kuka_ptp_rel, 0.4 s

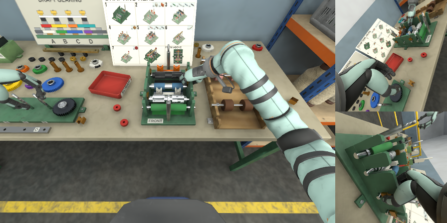R joints 59 35 -24 98 90 -89 -26, 598 -86 75, 47 1 -88, -1 100 0, 16, tips 12 24 104, 18 53 106, 4 53 106. L joints 111 123 -89 132 121 -61 23, 413 349 190, -1 0 -100, -90 43 0, 25, tips 12 -21 104, 18 -59 106, 3 -59 105. Torso joints 160. Base. Head 0 42. Camera 196 2 460, 56 0 -83, 0 -100 0

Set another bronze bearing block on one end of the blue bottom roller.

R: PTP_REL {A1 0.04, A2 0.03, A3 -0.01, A4 0.07, A5 0.03, A6 -0.04, A7 0.10}
R: GRIP(16.9)
R: SET_thumb({thumb_x -1.5, thumb_y -12.9, thumb_z 3.6})
R: SET_index({index_x 0.7, index_y 9.5, index_z 3.2})
R: SET_middle({middle_x 0.2, middle_y 5.8, middle_z 1.7})
L: GRIP(25.5)
